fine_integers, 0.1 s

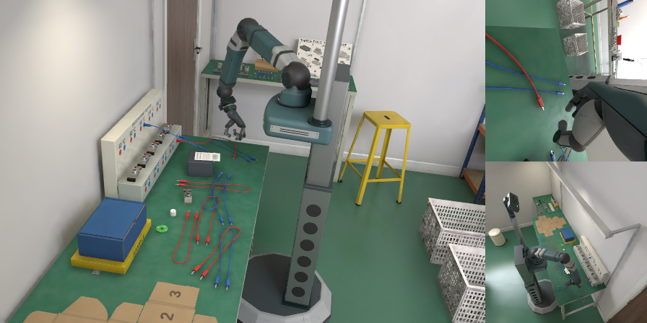R 334 -207 899, 14 59 -80, -96 -11 -25, 11, tips 17 28 107, 18 66 108, 6 43 74. Base. Camera -49 1718 1824, 15 -87 -47, -97 -21 8
33440,-20714,89882,-19544,16086,3747,1104,1720,2841,10682,1753,6593,10820,581,4298,7432,0,0,0

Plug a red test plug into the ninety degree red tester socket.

32394,-21368,87765,-18314,19384,3920,1110,1718,2801,10628,1744,6585,10820,572,4325,7384,0,0,1
